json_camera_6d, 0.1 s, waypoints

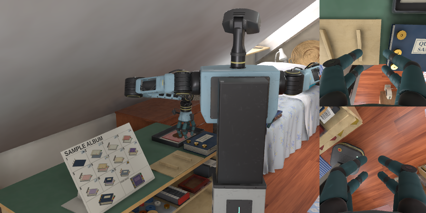R 590 106 2035, 2 96 29, 94 -12 33, 20, tips 19 -18 131, 19 18 131, -19 18 131, -19 -18 131. L 144 151 1961, 3 96 29, 64 -24 73, 38, tips 19 27 131, 19 -27 131, -19 -27 131, -19 27 131. Base. Camera 850, -3 -96 -29
{"right": {"position": [0.590, 0.106, 2.035], "rotation": [-0.349, -0.264, 0.899, 0.937, -0.121, 0.329], "gripper": 0.020, "thumb": [0.019, -0.018, 0.131], "index": [0.019, 0.018, 0.131], "middle": [-0.019, 0.018, 0.131], "ring": [-0.019, -0.018, 0.131]}, "left": {"position": [0.144, 0.151, 1.961], "rotation": [-0.769, -0.162, 0.619, 0.639, -0.238, 0.731], "gripper": 0.038, "thumb": [0.019, 0.027, 0.131], "index": [0.019, -0.027, 0.131], "middle": [-0.019, -0.027, 0.131], "ring": [-0.019, 0.027, 0.131]}, "base": [0.000, 0.000, 0.000]}

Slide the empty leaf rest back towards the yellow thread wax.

{"right": {"position": [0.586, 0.105, 2.033], "rotation": [-0.352, -0.262, 0.899, 0.936, -0.128, 0.329], "gripper": 0.020, "thumb": [0.019, -0.018, 0.131], "index": [0.019, 0.018, 0.131], "middle": [-0.019, 0.018, 0.131], "ring": [-0.019, -0.018, 0.131]}, "left": {"position": [0.140, 0.151, 1.959], "rotation": [-0.762, -0.163, 0.626, 0.646, -0.239, 0.724], "gripper": 0.038, "thumb": [0.019, 0.027, 0.131], "index": [0.019, -0.027, 0.131], "middle": [-0.019, -0.027, 0.131], "ring": [-0.019, 0.027, 0.131]}, "base": [-0.080, 0.066, 0.000]}
